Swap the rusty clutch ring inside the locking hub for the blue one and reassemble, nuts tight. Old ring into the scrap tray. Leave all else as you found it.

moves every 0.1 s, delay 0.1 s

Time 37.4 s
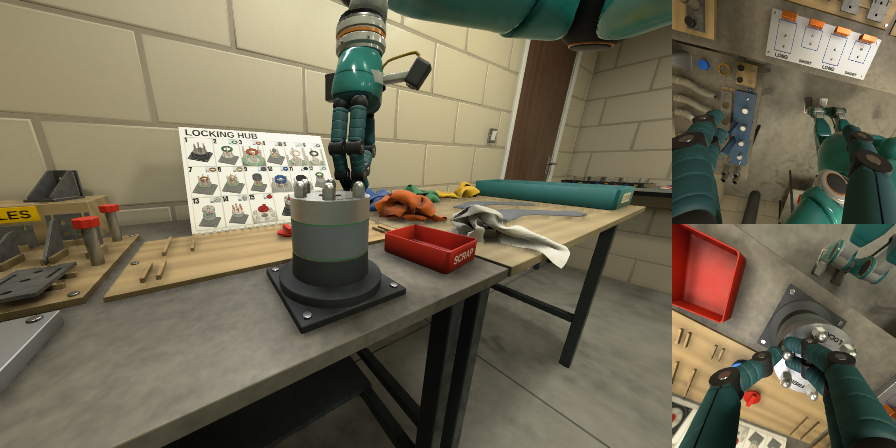C514 R507505330500600500465500406000t500491645i512508646m488508647e581453331 L383439208500600500577500564126t500575645i512426647m488426647e413415148 E460515

R498499500500443500500
R498500500500443500500
R498500500500442500500
R499499499500442500500
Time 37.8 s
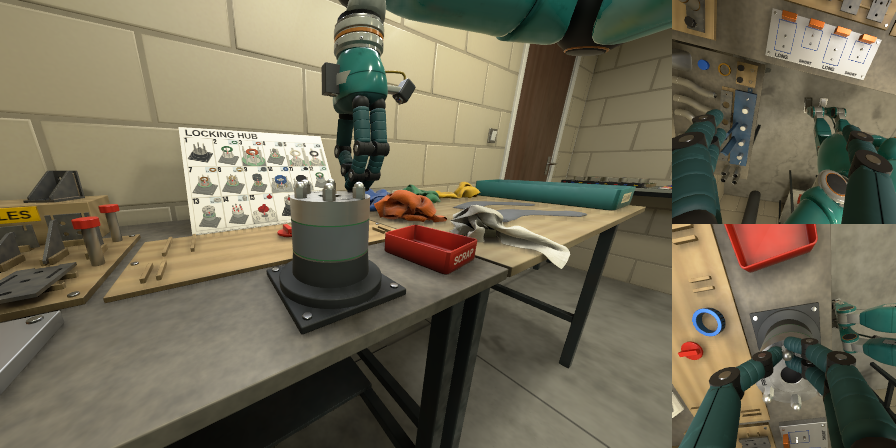C514 R506505330500600500549500413000t500491645i512508646m488508647e580454331 L383439208500600500577500564126t500575645i512426647m488426647e413415148 E460515

R499500499500446500500e498501501
R499500499500467500500
R500499500501489500500t500508496m500494497
R500500500501498500500t500507497i500495498m500495498
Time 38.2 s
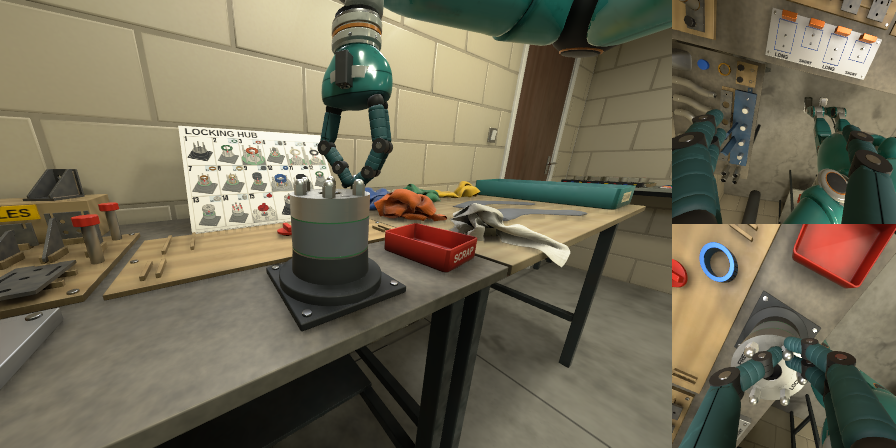C514 R506504330500600500591500458000t500491645i512508646m488508647e580455332 L383439208500600500577500564126t500575645i512426647m488426647e413415149 E460515

R500500500500500500500
Rt500506497i500496498m500495498
R500500500500499500500t500502499i500498499m500498499
Rt500499500i500501500m500501500
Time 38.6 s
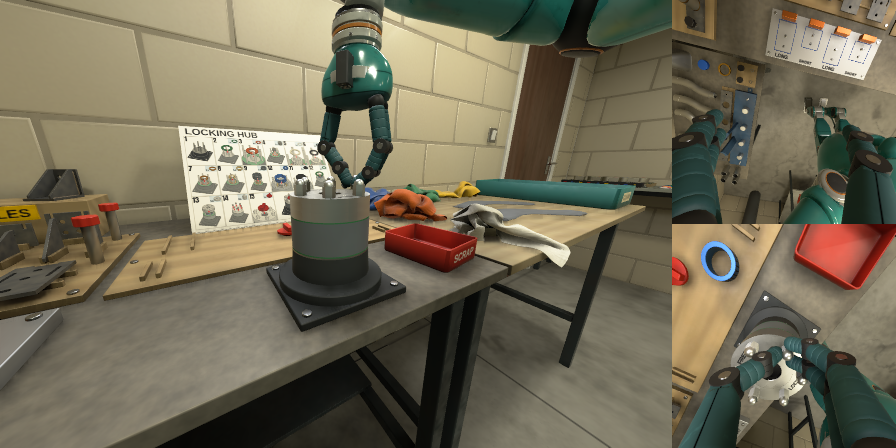C514 R506504330500600500591500459001t500490645i512508646m488509647e580455332 L383439208500600500577500564126t500575645i512426647m488426647e413415148 E460515

R501500500t500498500i500502500m500502500
R501500500500505500500t500497500i500503500m500503500
R501499501500525500500t500496500i500504500m500505500
R501499501500546500500t500494500i500507500m500507500
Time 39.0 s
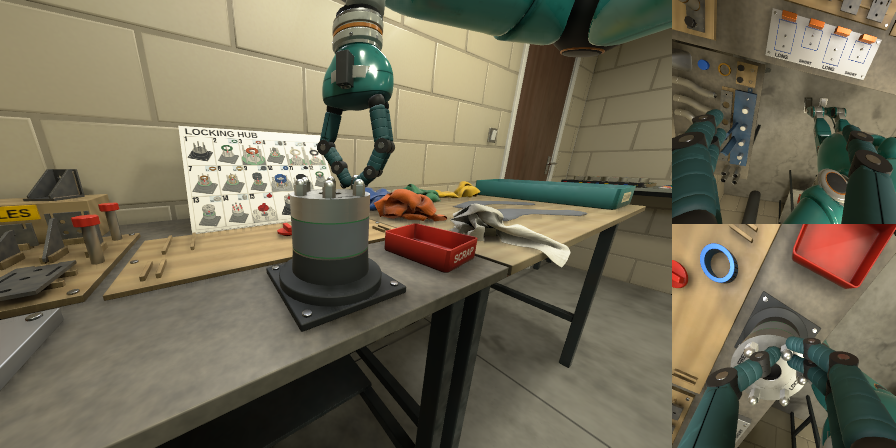C514 R506504330500600500588500452006t500488645i512511646m488511647e580455332 L383439208500600500577500564126t500575645i512426647m488426647e413415148 E460515

R501500501500556500500
R501500500500557500500t500497500i500504500m500503500e501496499
R501500500500557500500
R501500500500558501500
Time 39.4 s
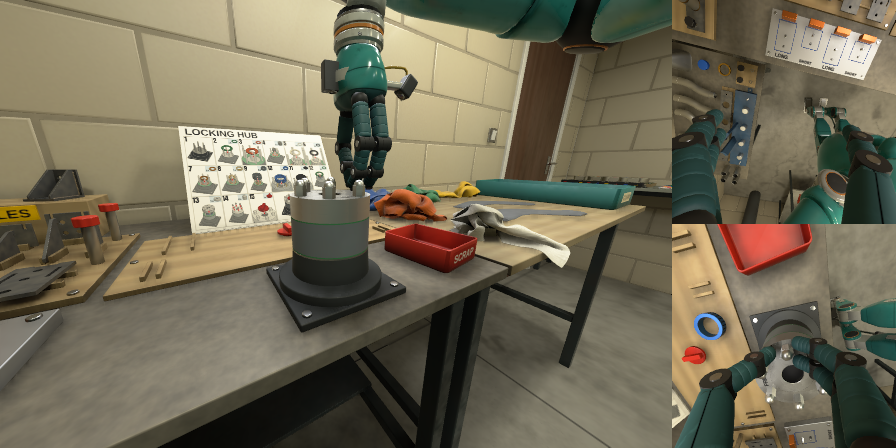C514 R507504330500600500524500403017t500482646i512517646m488517647e580454331 L383439208500600500577500564126t500575645i512426647m488426647e413415148 E460515

R501501500500558500500
R501499499500558500500e501496500
R500499499500557500500
R500500499500557501500
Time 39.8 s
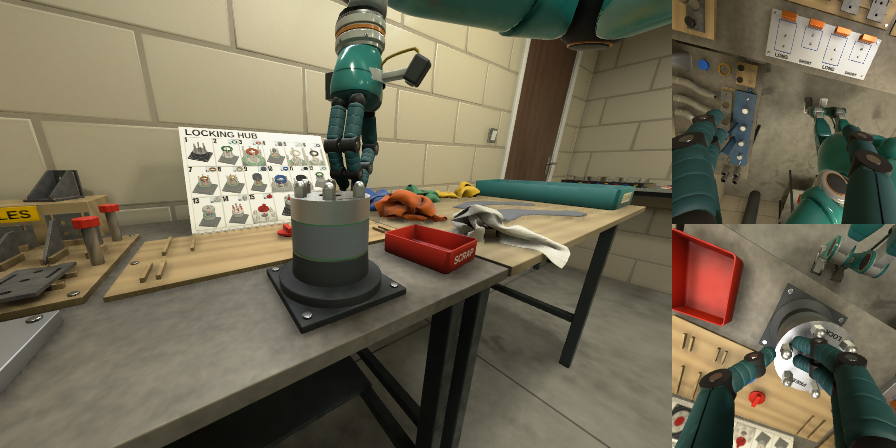C514 R507504330500600500441501419017t500482646i512517646m488517647e581453331 L383439208500600500577500564126t500575645i512426647m488426647e413415148 E460515

R500501499500558501500e501497499
R501500500500558500500
R500500500500558500500
R500501499499557500500
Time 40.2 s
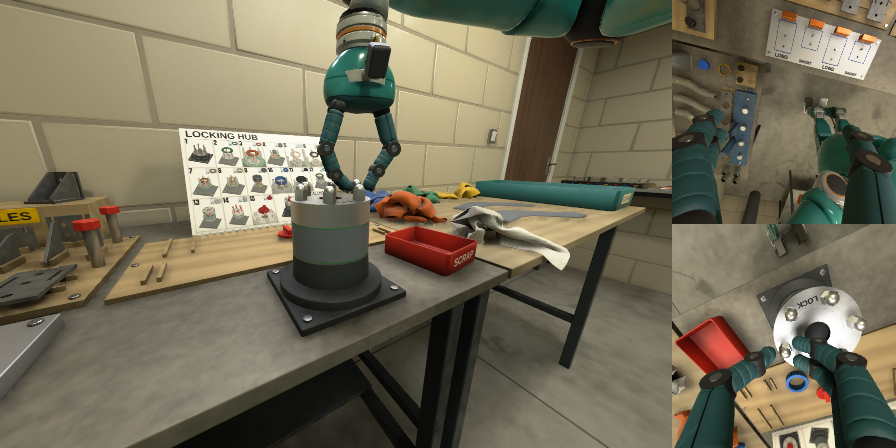C514 R507505330500600500400500493017t500482646i512517646m488517647e581453330 L383440208500600500577500564126t500575645i512426647m488426647e413415148 E460515

R500499499500557501500e501495498 Le500501500
R500499499500558500500
R499500499500558500500
R499500499500558500500
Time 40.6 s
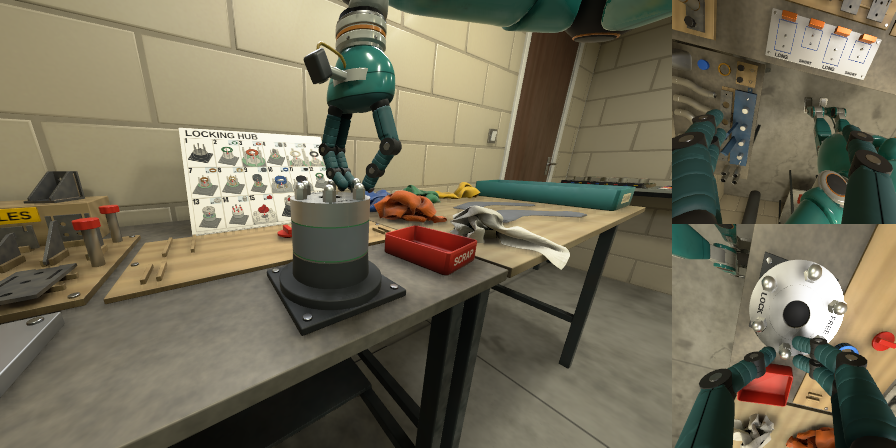C514 R507505329500600500431500572017t500482646i512517646m488517647e581451330 L383440208500600500577500564126t500575645i512426647m488426647e413415148 E460515

R499500500500557500500
R499500500500557500500
R499500500500558501500e500496498
R499500499500558501500
